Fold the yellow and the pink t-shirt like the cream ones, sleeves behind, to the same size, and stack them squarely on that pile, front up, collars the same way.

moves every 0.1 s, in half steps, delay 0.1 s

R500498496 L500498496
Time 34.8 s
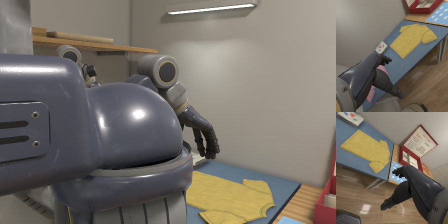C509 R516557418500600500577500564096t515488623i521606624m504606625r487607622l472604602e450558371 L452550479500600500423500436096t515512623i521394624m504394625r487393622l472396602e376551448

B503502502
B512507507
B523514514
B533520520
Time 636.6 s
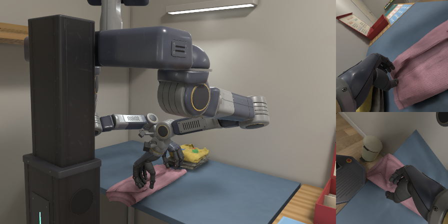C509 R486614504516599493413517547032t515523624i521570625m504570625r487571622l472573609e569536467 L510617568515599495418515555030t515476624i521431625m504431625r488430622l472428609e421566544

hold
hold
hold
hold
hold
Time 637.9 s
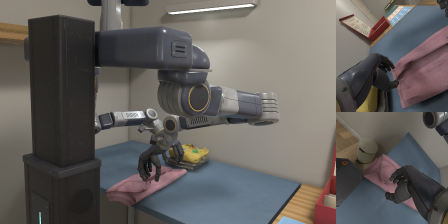C509 R491606509508600497415508552037t515521624i521573625m504573625r487574622l472576609e574532461 L508610569515599494418516555037t515479624i521427625m504427625r488426622l472425609e419565545

R528494536504506506500 L476490512
R530496540504504506500 L474492514500498500500
R534496544506504506500e506508486 L472494516
R536496548506506506500e504506490 L472494514
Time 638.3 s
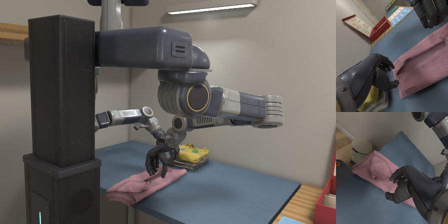C509 R497606517504600500417503555037t515521624i521573625m504573625r487574622l472576609e576534458 L503609572515599494417516554037t515479624i521427625m504427625r488426622l472425609e416564545

R536498552504506506500e500510496 L474496514498500502500
R538498552504506506500 L478500512
R538498552506506506500 L482508510
R536498552506506506500 L484514506
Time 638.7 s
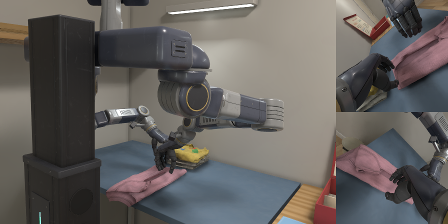C509 R505605530499600503419497559037t515521624i521573625m504573625r487574622l472576609e576537456 L497610575514599493417516554037t515479624i521427625m504427625r488426622l472425609e414564545

R534498550504506506500 L488514504e496498500
R534498548504506506500 L492510502e498496502
R530500544504506506500 L496504500
R528504542504506504500e486516514
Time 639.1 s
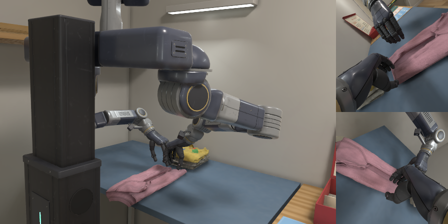C509 R512605542494600506422492562037t515521624i521573625m504573625r487574622l472576609e574542457 L496612577514599493417516554037t515479624i521427625m504427625r488426622l472425609e413564545

R526508542504506502500e484512518
R524512542504504502500e482516518
R522516542504504502500e478520522
R520520540502504502500e476520522
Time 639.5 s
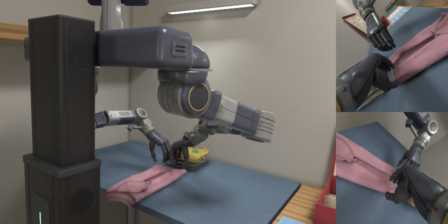C509 R517608552493599509425489565037t515521624i521573625m504573625r487574622l472576609e570546461 L496612576514599493417516554037t515479624i521427625m504427625r488426622l472425609e413564545

R518518534502504502500e476518520
R514516528504504502500e480516516
R510512520
R508506512502502500500
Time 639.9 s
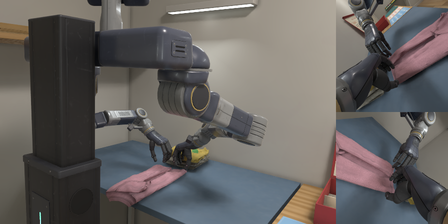C509 R520612559491599510427486567037t515521624i521573625m504573625r487574622l472576609e565549465 L496612576514599493417516554037t515479624i521427625m504427625r488426622l472425609e413564545

R504502504
hold
hold
R498502498 L498502498
R498506498 L496506500502498502500
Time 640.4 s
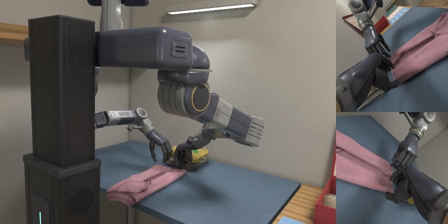C509 R521613560491599511427486567037t515521624i521573625m504573625r487574622l472576609e565549466 L495612576514599493417516554037t515479624i521427625m504427625r488426622l472425609e413564544

R498508498 L496510500
R498510498 L498510498502500502500
R498510498 L498512498502500502500
R500510498 L498512498
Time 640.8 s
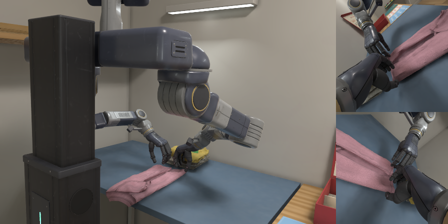C509 R520615560491599511427486567037t515521624i521573625m504573625r487574622l472576609e564551466 L495615577513599494417514553037t515479624i521427625m504427625r488426622l472425609e413565544

R500512498 L500512498
R498512498498500500500 L500512498
R498508498 L500510498
R498506498 L500508498
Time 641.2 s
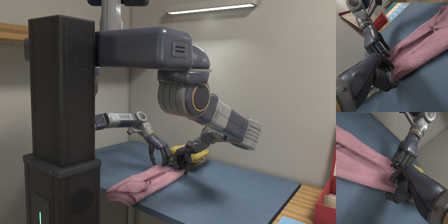C509 R520618560491599510427487567037t515521624i521573625m504573625r487574622l472576609e562552467 L495618577512599494416513553037t515479624i521427625m504427625r488426622l472425609e414565543

hold
hold
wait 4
L500500496
R500502498 L500502496
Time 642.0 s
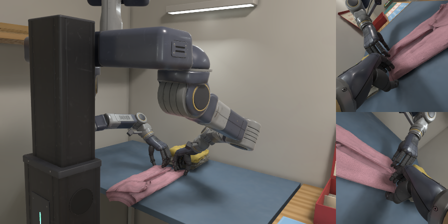C509 R520619560491599510427487567037t515521624i521573625m504573625r487574622l472576609e562552467 L495619577512599494416513553037t515479624i521427625m504427625r488426622l472425609e414566543

L500504498
R500502496 L500504498
L502504496
R500500498 L502504496
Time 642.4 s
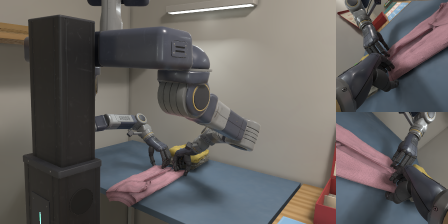C509 R520619560491599510427487567037t515521624i521573625m504573625r487574622l472576609e562553467 L495620577512599494416513553037t515479624i521427625m504427625r488426622l472425609e415566543

R500500498 L500506496
R500502498
hold
R500500498
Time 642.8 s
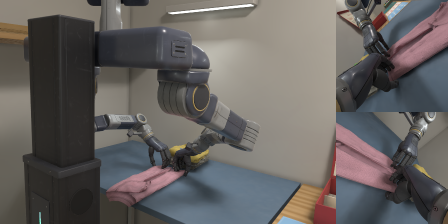C509 R520620560491599510427487567037t515521624i521573625m504573625r487574622l472576609e561553467 L495620577512599495416513553037t515479624i521427625m504427625r488426622l472425609e415566543

R500502498t500502500i500499500r500494500l500494500 L502506496t500498500i500501500r500505500l500505500
R498502500t501507499i500496499m500498499 Lt501493500i500503500m500501500r500506500l500506500
Rt501514498i500493499m500496499 L504504496t501486498i500507499m500503500l500505500
R498502500t502522494i500489497m500494498r500498500l500498500 L504504494t502477494i500511497m500506498
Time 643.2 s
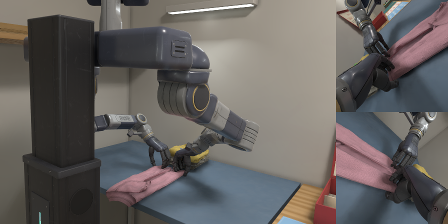C509 R520620560491599510427487567029t516527624i521569625m504571625r487568622l472570609e561553467 L495620577512599495416513553030t515474624i521430625m504428625r488432622l472430609e415566543

R498500500t501520494i500489498m500494499r500498500l500498500 L504502494t502479494i500511497m500507498r500503500l500503500
R496498500t502521492i500487497m500492499r500497500l500496500 L502500496t501487496m500506499r500504500l500504500
R496500500t501513495m500493499r500496500l501496500 L502500496t501491497i499507499m500505500l500504500
R498502500t501507498r500496500l501495500 L502500494t500495498m500504500r500503500l500503500
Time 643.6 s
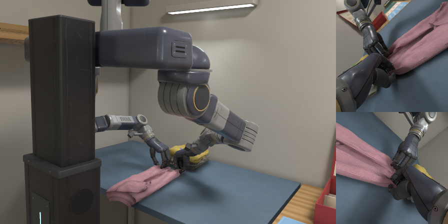C509 R519621561491599510427487567001t517545619i521560623m504563623r487564622l472566610e560553468 L496621576512599494416513553003t517456619i521439623m504436624r488436622l472434609e415566543

R498504500t500505499m500496500r500495500l500495500 L504502496t500493498i499508499m500505500r500503500l500503500
R498506500t500503500i499494499m500497500 L504504496t500494499r500504500l500503500
R498506500t500504499i499493499m500497500r500497500l500497500 Lt501491497i500508498m501504499l500503500
R498504498t500504499m500497500r500497500 L502504496t501492497i500508498m501504499r500504500l500504500
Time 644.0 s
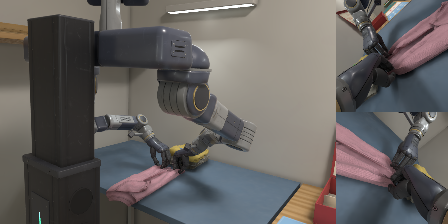C509 R519621562491599510427487567001t516544620i521559624m504561624r487560622l472562610e559554468 L496621576513599494416514553002t516456620i520440624m504439624r488439622l472437609e416567543

R498506498t501509497i500492498m500496500l500498500 L504506496t501491497i500509498
R498506500t501509497m500496499r500498500l500498500
Rt502515494i500489496m500495498r500498500 L502506496t501484493i500513496m500506499r500502500l500501500
R498506498m501494498r500498500l500498500 L502506496m500506498l500502500
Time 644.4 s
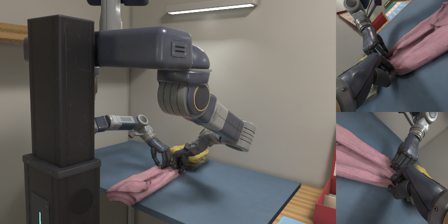C509 R518621562491599510427486567000t517544620i521559625m504560624r487557622l472559610e559554469 L497621576513599494416514553001t517456621i521441625m504441624r488443622l472440609e416567543

R496506500t502521490i499484494m501492497 L504506494t502478489i499516494m500508498r500502500
Rt502522488i499483493 Lt502477488i499517493m500508497
R498504498t503523488m500491497r500499500l500499500 L502504496t503476488i499518493m500508497r500502500l501501500
Ri499482493 Lt503476487m500508497l501502500
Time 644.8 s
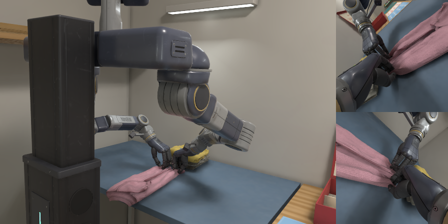C509 R518621563491599510427486567000t517545621i523560625m504559625r487555622l472557610e559554469 L497621575513599494416514553000t517455621i520440625m504442624r488445622l473443609e416567543

R498506498r500498500l500499500 L500506496
Rt502524487i498481492m500491496l500499500 Lt503475487i500520492m501509497r500501500l500502500
Rm501490496l500498500
Ri497481492 Li499520492r500501500
Lt502475486i496520492m500510496r500502500l500501500
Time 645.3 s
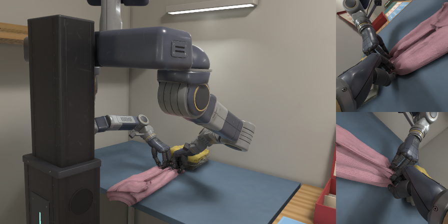C509 R518621563491599510427486567000t517545621i522560625m505558625r487554622l472555610e558554469 L498621575513599494416514553000t518455621i523441625m505443625r488446622l473445609e416567543

Lt501474486
R500506496i498480492r500499500 L500508498i498521491
Li500522491l500501500
hold
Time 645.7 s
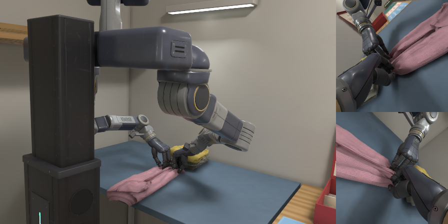C509 R518621563491599510427486567000t516545621i520560625m505558625r487553622l472555610e558554469 L498621575513599494416514553000t519454621i524440626m504444624r488448622l473445609e416567543

hold
Rt503525487 L498508498r500501500
hold
R500504498 L498506498
R500498496502502498500i500479491m500490496l500499500 L498500498502498500500i500523491
R500492496504502500500r500499500 L498494498502498498500
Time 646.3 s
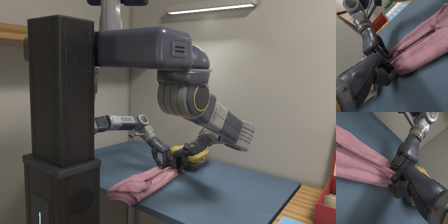C509 R518620563491599510427486567000t516545621i520560626m505558625r487553622l472555610e559554469 L498620575513599494416514553000t517453621i520439626m504445624r488449622l472446609e416567543

R500486496506502502500 L498486498500498496500m501508496
R502480494508504500500 L498480496500496492500t500475486l500501500
R502474494510504500500t504525486 L498476496502496490500m500508496
R502470494510504502500 L498472498502496490500r500501500
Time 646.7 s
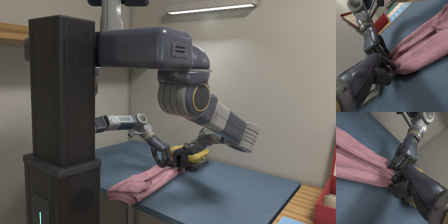C509 R518617562491598516429483568000t515545621i518560625m504558625r487552622l472554610e563554465 L497618575518598495416518551000t519452621i528441626m504446624r488449622l472446609e413568541

R502470494510506502500 L500470498502496490500
R502470494510506500500 L502470498502496492500l500501500
R502470496508506500500e516484490 L502470498502494494500
R502470496508506500500 L500468498502494494500
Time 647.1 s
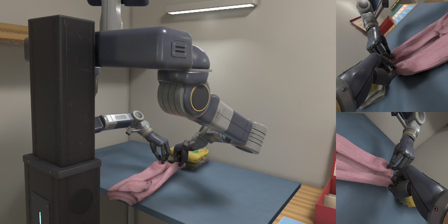C509 R518611562491597523432477569000t515545621i518560625m504558625r487552622l472554610e567552461 L498611575524597498416522549000t519452621i528441626m503447624r488449622l472447609e410569539

R504470496508504498500 L502468500502494492500
R504468496506504498500 L502470500502494494500
R504468498506506498500 L504470498504496494500e490496502
R504470498506506500500 L504468500504496494500
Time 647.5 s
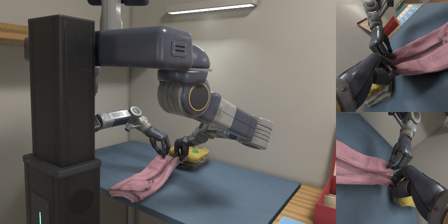C509 R519604562493596529434474571000t515545621i518560625m504558625r487552622l472554610e570548459 L498604576529596501415526545000t519452621i528441626m503447624r488450622l472448609e407569538

R504468498506506500500 L502468500502494494500
R506468498508506498500e512478494 L504470500504494494500
R506470498508506498500e512476494 L504470498504494494500
R504470496506506500500e510478498 L502470498502494494500
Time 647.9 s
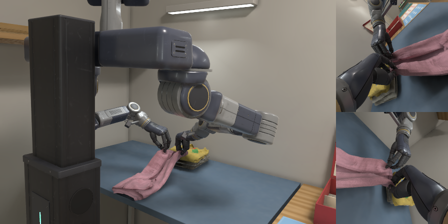C509 R521597562496594534437471572000t515545621i518560625m504558625r487552622l472554610e573543458 L499597576533594505414528542000t519452621i528441626m503447624r488450622l472448609e406569537

R504470498504504500500 L504470500502496496500
R504470498504504498500 L504468500502496496500
R504468500 L504468500502496496500
R504468500502502500500 L504470500502496498500
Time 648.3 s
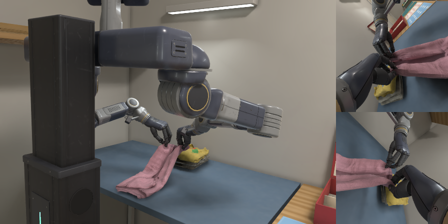C509 R522591563498593537439469573000t515545621i518560625m504558625r487552622l472554610e575538457 L500591577536593507414531540000t519451621i528441626m503447624r488450622l472448609e405569537

R504468498504504500500 L504470500502496498500
R504470498 L504468500502496498500
R506470500502502498500 L504468500502496498500
R506470500504504498500e504478502 L504470500502496498500e498486512
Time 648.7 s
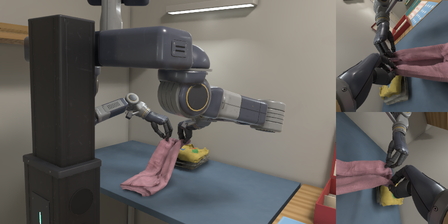C509 R523583563499592539441468574000t515545621i518560625m504558625r487552622l472554610e576535457 L501583578538592510413532537000t519451620i528441626m503447624r488450622l472448609e405567538

R504472500e504476502 L504472500
R504474500502502500500e502484502 L504476500500498498500
R502478500502502500500 L504478500500496496500
R502482498502502500500 L502482500
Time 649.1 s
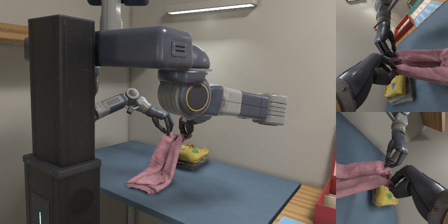C509 R524578564500591541442467575000t515545621i518560625m504558625r487552622l472554610e577531456 L502578578539591511412533535000t519451620i528441626m503447624r488450622l472448609e404565540

R502486498502502500500 L502486500
R502490498 L502490498502500500500
hold
hold
